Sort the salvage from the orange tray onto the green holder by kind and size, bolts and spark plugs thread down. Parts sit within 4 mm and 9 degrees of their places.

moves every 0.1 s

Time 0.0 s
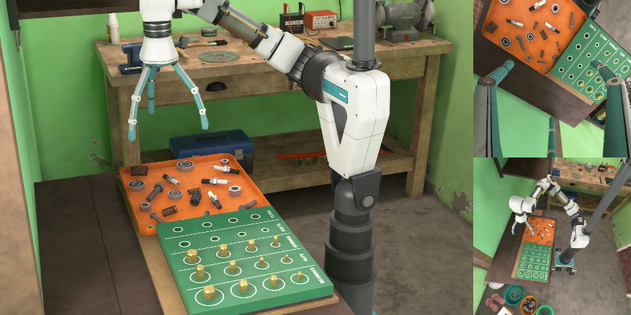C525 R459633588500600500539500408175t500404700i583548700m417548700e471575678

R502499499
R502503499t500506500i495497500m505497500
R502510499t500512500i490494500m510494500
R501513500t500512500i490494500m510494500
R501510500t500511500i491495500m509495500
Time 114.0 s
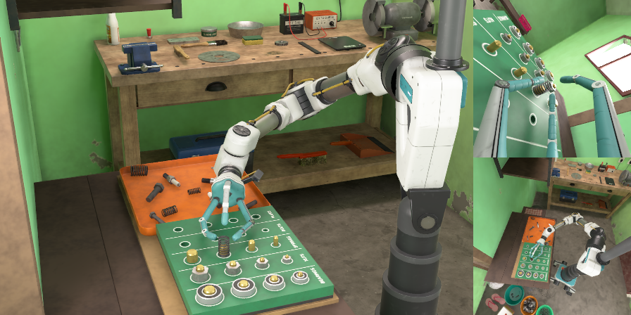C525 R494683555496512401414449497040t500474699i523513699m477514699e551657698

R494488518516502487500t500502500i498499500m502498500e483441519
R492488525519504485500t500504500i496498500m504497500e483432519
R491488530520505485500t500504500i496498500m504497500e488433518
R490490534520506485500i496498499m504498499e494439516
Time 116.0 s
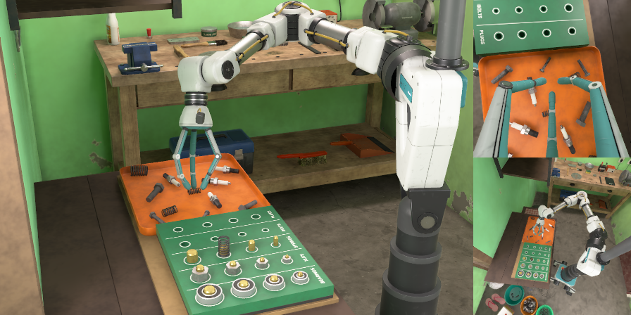C525 R474687619498593464406511532028t500479700i518510700m482510699e542600705

R489510531521515495500
R490510528521516496500
R491511524520515497500e484489482
R493510519518514498500
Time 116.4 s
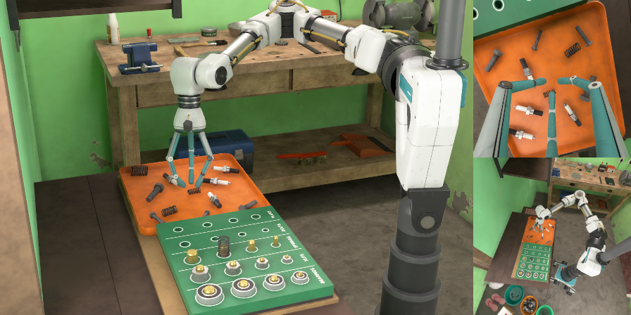C525 R470691630500599486414507550028t500479700i518510700m482510699e537597700

R495507513515511499500
R498504507510508500500
R500502503506504500500
R500500501
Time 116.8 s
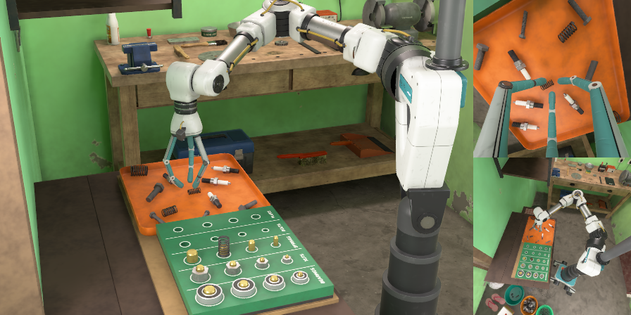C525 R469694635500600499419500559028t500479700i518510700m482510699e533595696

hold
hold
hold
R502504499
R502509499500501500500
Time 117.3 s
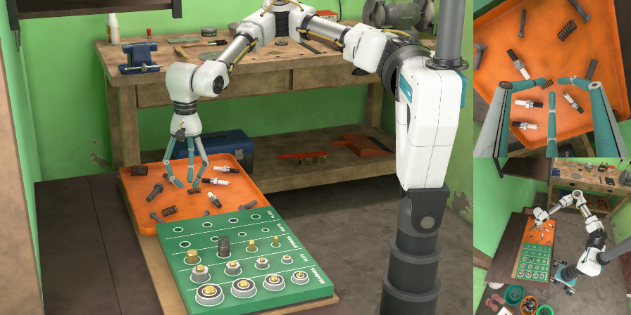C525 R468694635500600500419500559028t500479700i518510700m482510699e533595695

R502513499
R501515499
R501513499
R501511499
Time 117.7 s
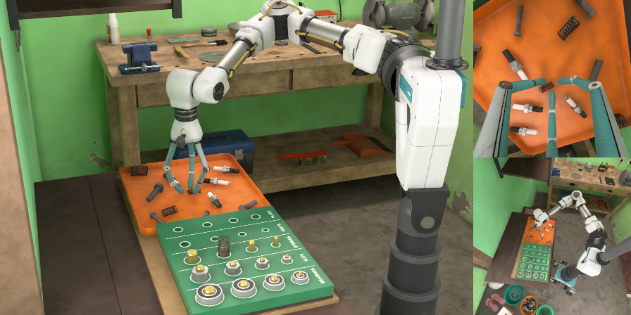C525 R469699635500600500420500560028t500479700i518510700m482510699e532597695

R501506499
hold
hold
Rt500503500i498499500m502499500
Rt500508500i493496500m507496500
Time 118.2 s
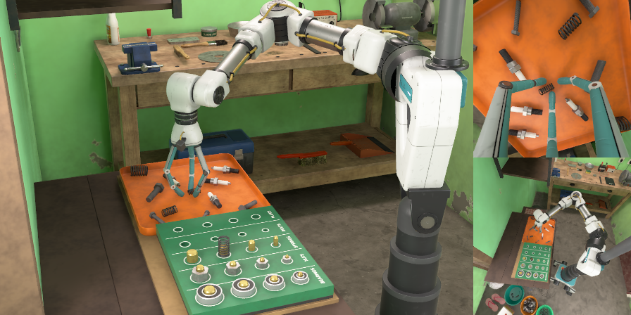C525 R469701635500600500420500560027t500480700i517510699m482510699e532598695

Rt500501500i498499500m501499500
Rt500505498i493496498m507496498
Rt500509497i489494496m511494496
R501495499
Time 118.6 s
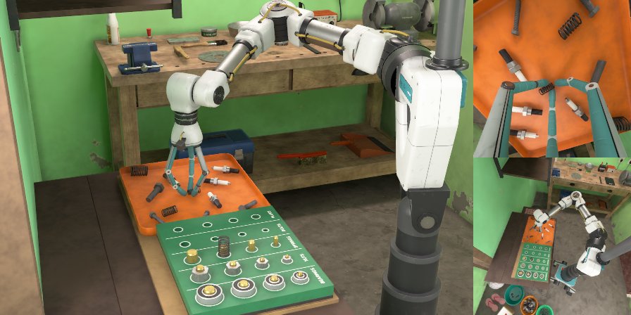C525 R469701635500600500420500560012t500486698i508505697m489508698e532598695

R501489499m508493497
R501481499i498499500m507491497
R501476499m507490497
R501480499i498499499
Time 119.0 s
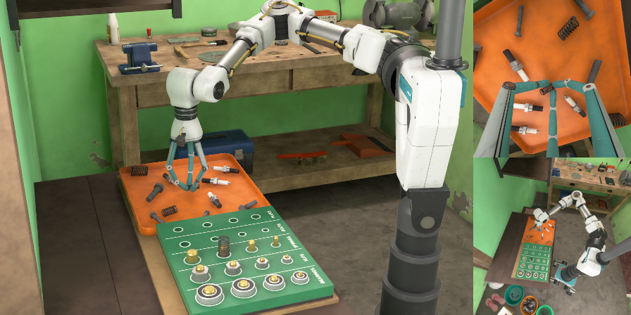C525 R469697635500600500420500560009t500487698i505503697m489509699e533597695

hold
hold
hold
Ri498500499m507490496
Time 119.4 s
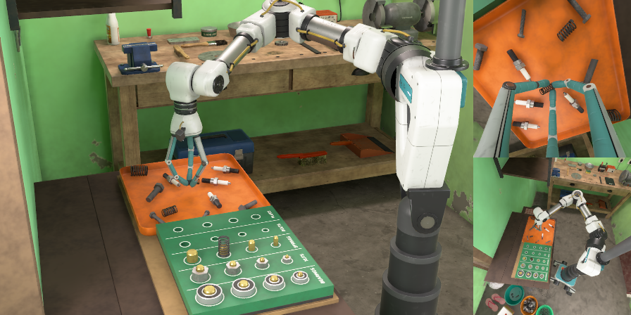C525 R469694635500600500420500560009t500487698i505503697m489508699e533595696

hold
R502498498499498499500
R503496497496495498500
R506493493493491497500m506490497e504502505
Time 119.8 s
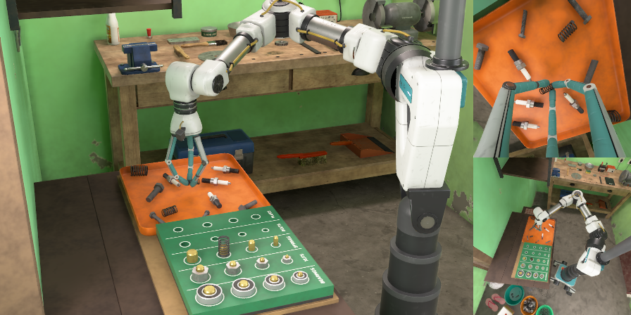C525 R469693635501600499419501558009t500487698i505503696m488508699e533596696

R509491489489487496500e507502508
R513489485486484495500e507502508
R515488481484482494500e506507508
R517488477483481495500m508490496e506509508
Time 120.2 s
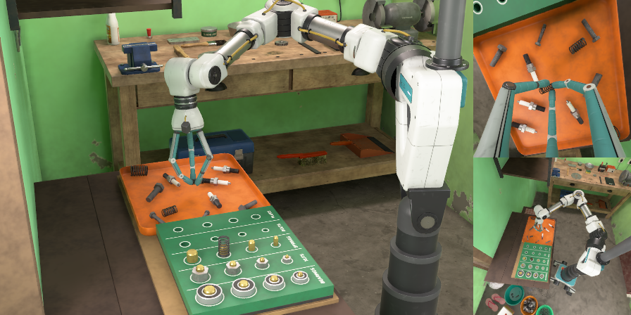C525 R472691630507599486411512544009t500487698i504503696m488507699e535596698

R519488475482481495500i500500501
R520488472482482497500
R522489470481482497500
R523490468481482498500i498498498m508491496
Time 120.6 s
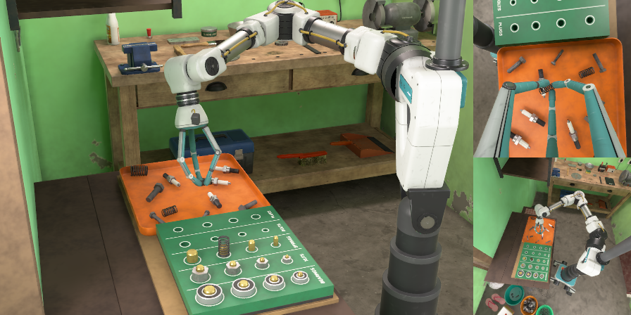C525 R479687621516594469405523521009t500487698i505504697m488507699e537599700

R525491468481482499500
R526491466481483499500i500499499m508490496
R526491465480484500500
R526492464479484501500e502515503
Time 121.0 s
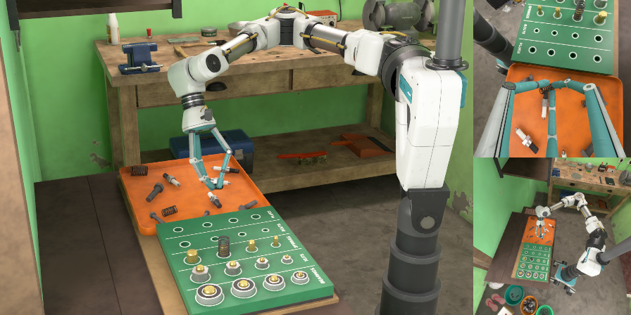C525 R487684609524586454403526497009t500487698i504503696m488507699e538604702

R527493464479484501500
R528494463479485502500i499500500
R528494463479486503500
R528496463478487503500
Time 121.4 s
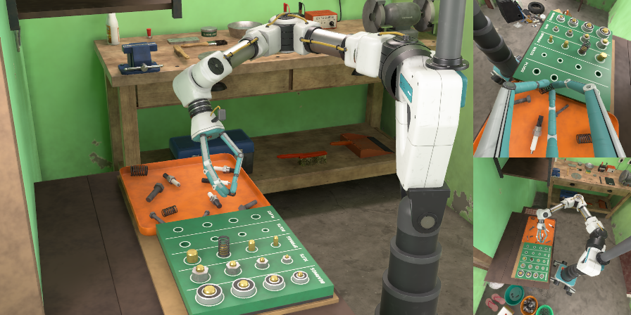C525 R496681597532574441405521475009t500487698i504503696m488507699e538609702

R527496463478487504500
R527497463477487505500
R527498463477488505500
R526499464477489506500e501528498
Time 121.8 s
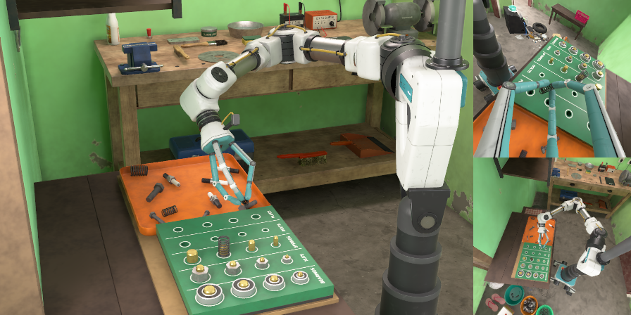C525 R505679585538559429409508458009t500487698i504503696m488507699e538618702

R526500465477490506500e501529497
R525501466477491507500e502531496
R525503468476492507500i499501500e503535495
R523504470476492507500
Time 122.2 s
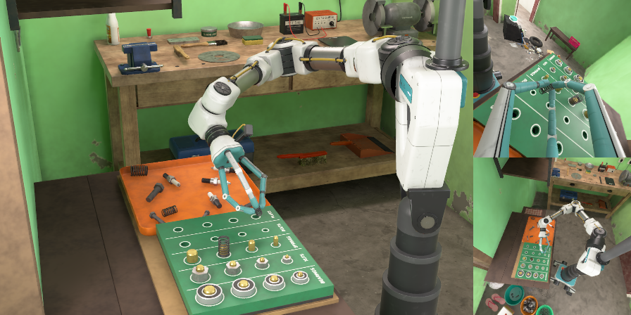C525 R513679573542543420415489449009t500487698i504503696m488507699e538627701

R521505471476493507500
R519506474476494508500
R518508476476495508500
R515509480477496508500
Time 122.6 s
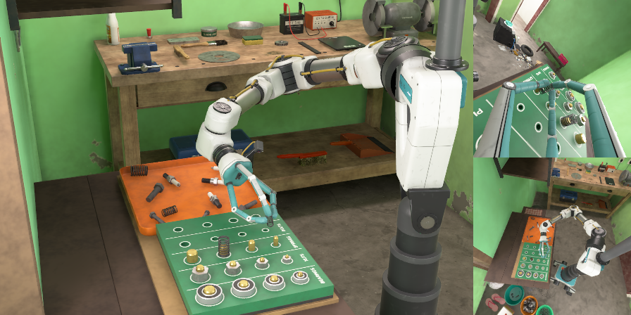C525 R519680564546524414420469449009t500487698i504504697m488507699e539640697

R512509484480498507500e513544489
R508507489485499505500e513537491
Re510524495
R503501497
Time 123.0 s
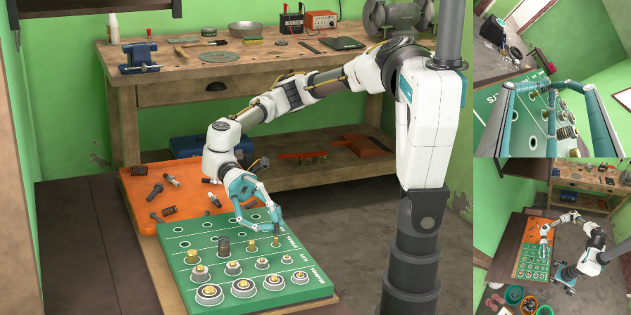C525 R522681560546511412424454454009t500487698i504504697m488507699e543652694

R502500498
hold
hold
R502501499499499505500
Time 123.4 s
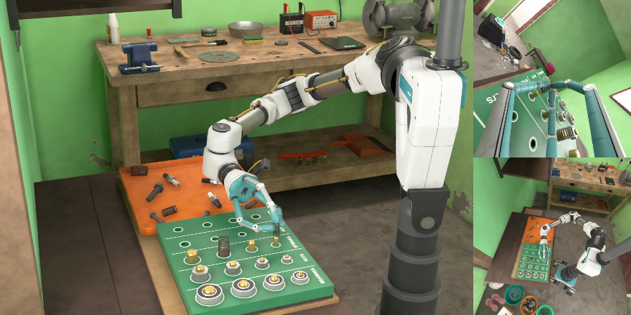C525 R523682560546510412424454455009t500487698i504504697m488507699e543653694

R502503499497499508500t500505498m509491495
R503505499497499508500
R502507499498500505500
R502509499
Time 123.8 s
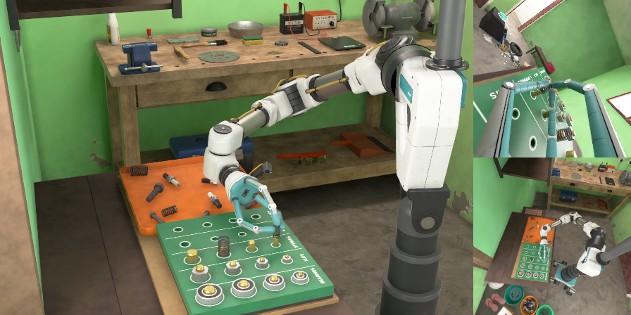C525 R523684560546511412428447455009t500487698i504504697m488507698e544654694

R501510499
R501510499
R501510499t500504499i500501500m506493497
Rt500501500i500501500m502498499
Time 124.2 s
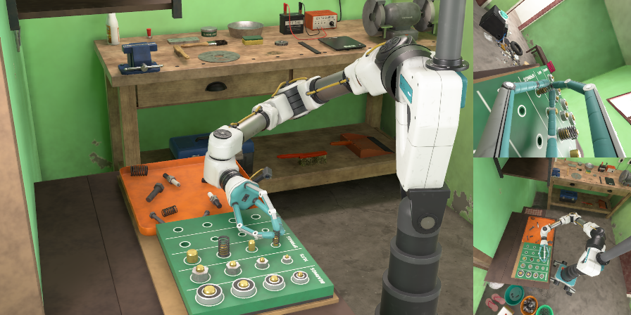C525 R523687560546511412428447456009t500487698i504504697m488507698e545656693

Rt500499500m499500500
Rt500499500i501501500m499500500
Rt500498500i502501500m499500500
Rt500498500i503501500m498501500
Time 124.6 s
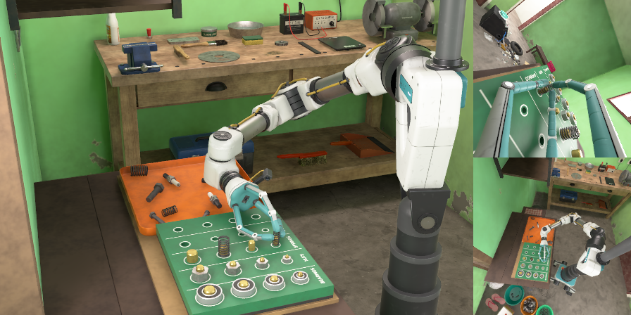C525 R523688560546511412428447456014t500484698i506505697m486508699e545656693

Rt500496500i504502500m497502500
Ri505503501
Ri508504502
Rt500498501i508503502m499500501
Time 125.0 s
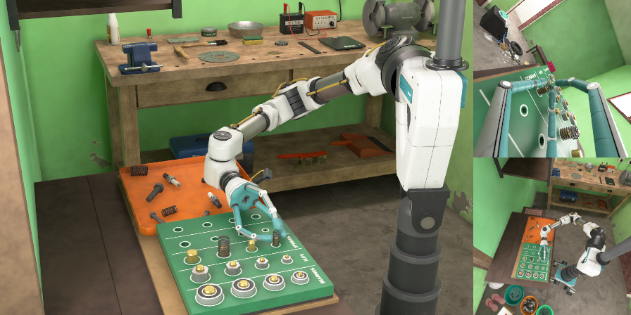C525 R523688560546511412428447456023t500481699i513509698m483510699e545656693

Ri506502502m499500501
hold
hold
R497496505i501501500
R494493511500500501500
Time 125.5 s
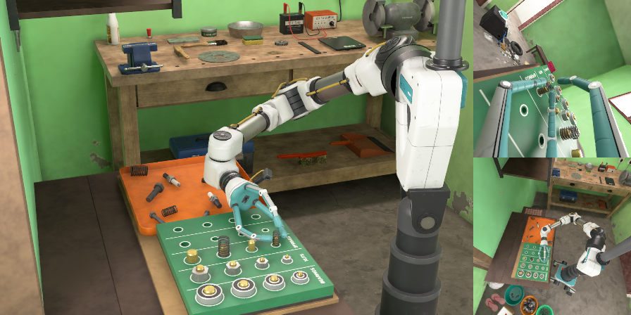C525 R523687560546511412428447456028t500479699i517510700m482510700e545656693

R493491513501500504500
R494491510502499508500
R493490507503498514500e497483508
R490489507504498520500t500497500i502501500m497502500e495478509
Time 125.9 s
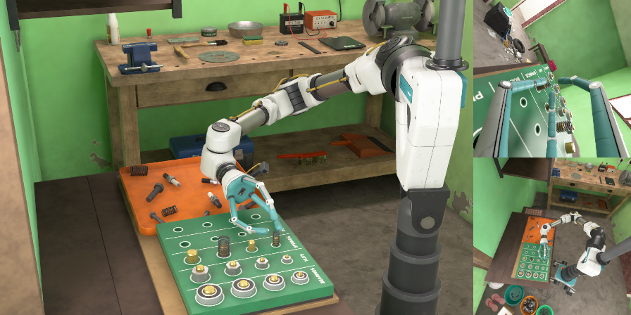C525 R520685564545516412432442454029t500479699i518511699m482510700e545653696

R486488510505497523500
R485489512506496524500i502501500
R482490513506495524500
R481491514506494524500
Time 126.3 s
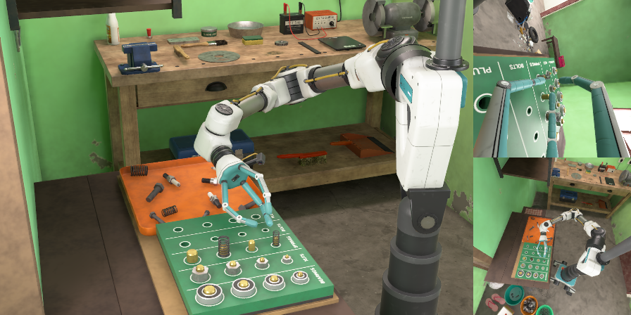C525 R515683568543532415451430448034t500476699i520512700m479512700e543646698

R479492516506494524500
R478493517507493524500
R477494518507492524500
R476494518507491523500e492480501
